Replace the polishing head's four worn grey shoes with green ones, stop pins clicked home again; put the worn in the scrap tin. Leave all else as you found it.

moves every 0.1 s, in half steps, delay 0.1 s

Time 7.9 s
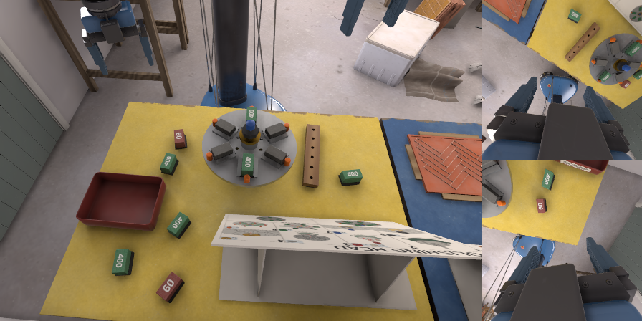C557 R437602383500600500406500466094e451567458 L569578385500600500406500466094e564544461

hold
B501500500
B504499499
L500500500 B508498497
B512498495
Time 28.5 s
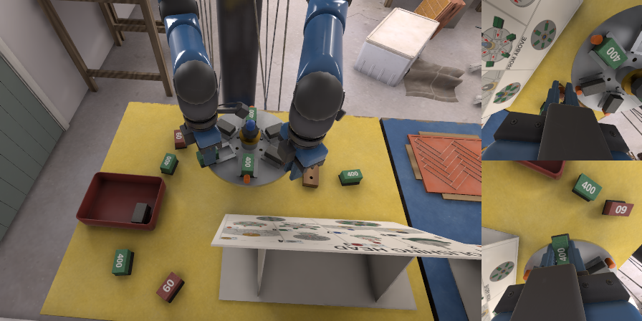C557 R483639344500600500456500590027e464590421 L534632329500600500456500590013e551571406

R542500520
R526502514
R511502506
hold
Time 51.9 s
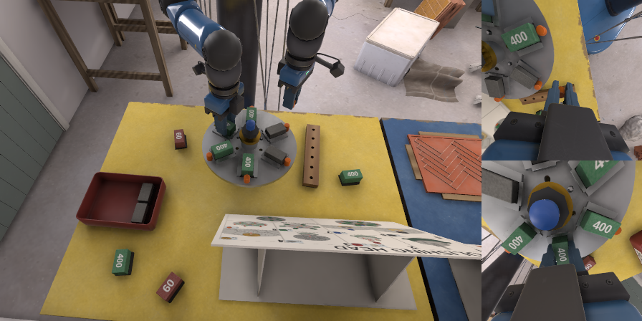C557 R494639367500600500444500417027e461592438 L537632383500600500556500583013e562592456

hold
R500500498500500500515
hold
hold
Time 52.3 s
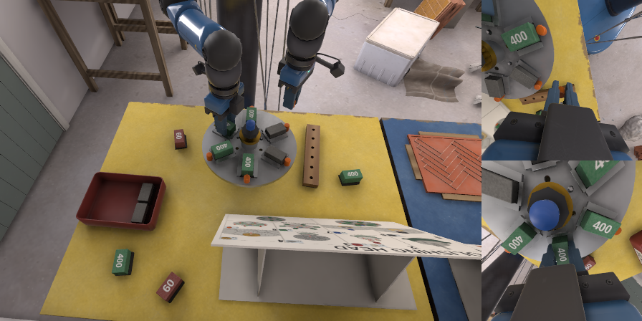C557 R494639367499600500444500417027e461592438 L537632383500600500556500583013e562592456

R500500500
hold
hold
R500490502
R500476502
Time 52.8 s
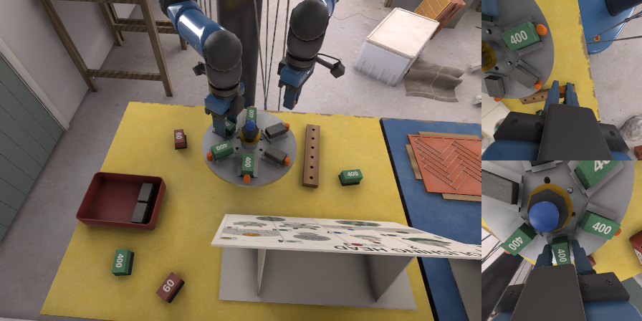C557 R494639367500600500444500417042e461592438 L537632383500600500556500583013e562592456

R496462501
R485456504
R464464511 L492498499
R436482521 L478494497
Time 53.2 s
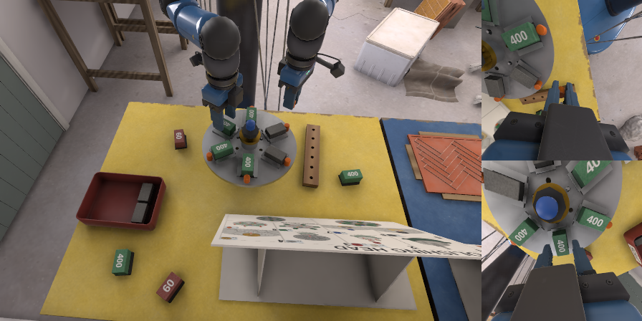C557 R493631367500600500444500417042e461592438 L537632383500600500556500583013e562592456

R413496530 L456490494
R400502534 L429484490
R396504533500500500500 L411484485
R398504534 L403488484
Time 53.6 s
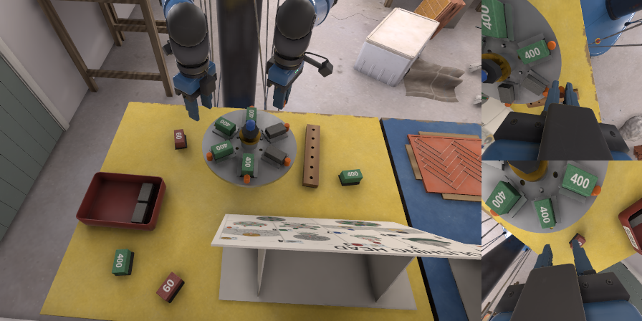C557 R475629373500600500444500417042e458592448 L528629381500600500556500583013e559591452

R405502530 L401492484
R419502527 L400496481
R439502519 L402498482
R460502512 L405498484
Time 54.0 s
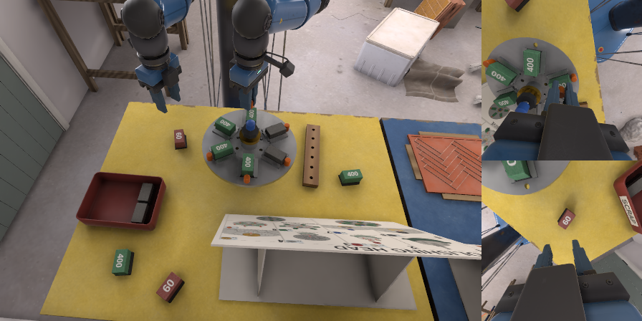C557 R454630380501600500444500417042e461591457 L505628377501600500556500583013e549588441

R477502507 L415502486
R492500503 L433508488
L457520492
L482534495
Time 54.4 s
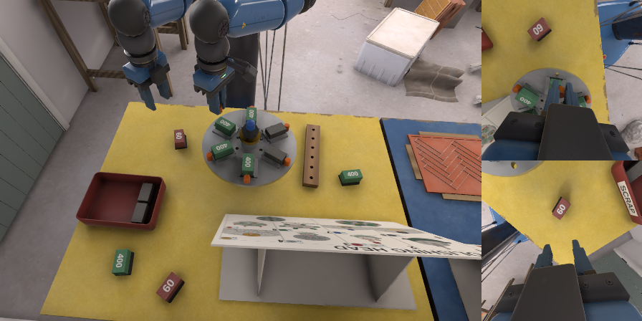C557 R448630382500600500444500417042e462591458 L487629374501600500556499583013e538583434

L496538499
L502530500
L502518500
hold
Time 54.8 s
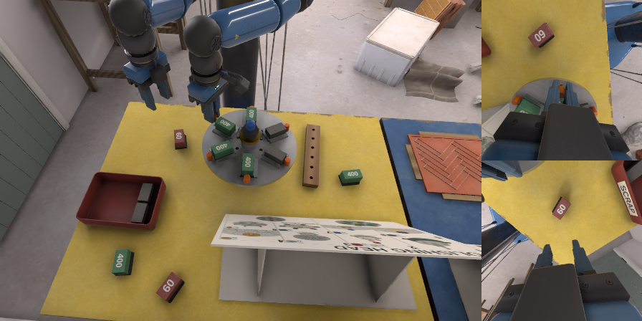C557 R448630382500600500444500417042e462591458 L484635374500600500556500583013e537583433

hold
hold
L502504498
L504508499
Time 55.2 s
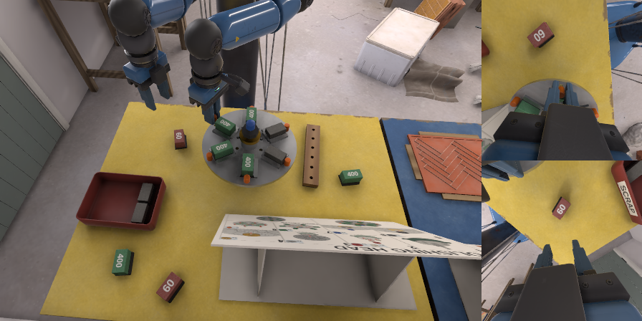C557 R448630382500600500444500417042e462591458 L484637374500600500556500583013e538583433

L502512498
L500516500
L500520500
L500522500
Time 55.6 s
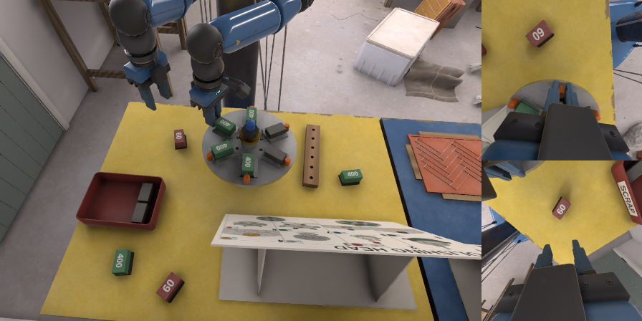C557 R448630382500600500444500417042e462591458 L485639373500600500556500583013e538583433

L500520500
hold
L500504500
L500498500
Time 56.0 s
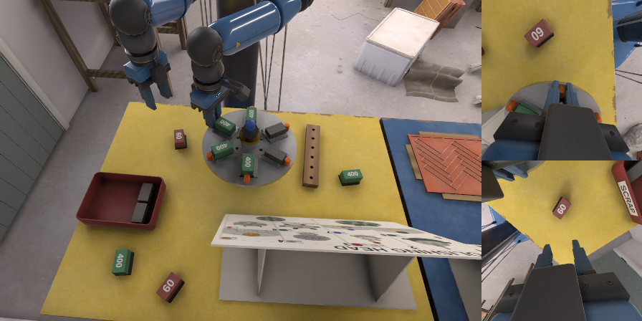C557 R448630382500600500444500417042e462591458 L485641373500600500556500583013e538583433

L500496500
hold
hold
L500496500500500500514
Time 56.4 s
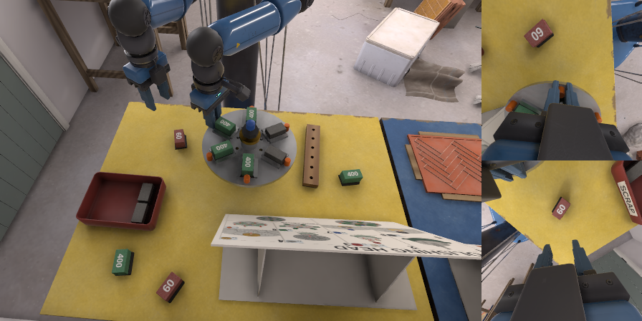C557 R448630382500600500444500417042e462591458 L485641373500600500556500583013e538583433

hold
hold
hold
L500498502
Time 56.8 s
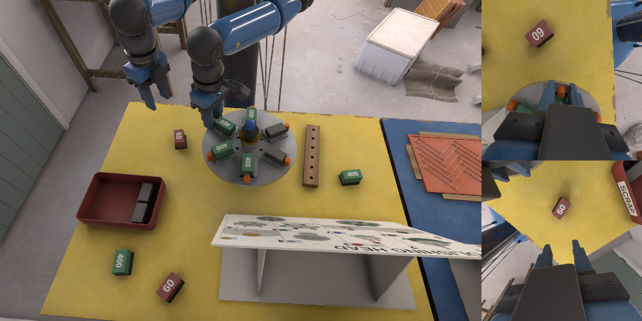C557 R448630382500600500444500417042e462591458 L485640373500600500556500583028e538583433

L500486500
L500468500
L500440500
L500420500
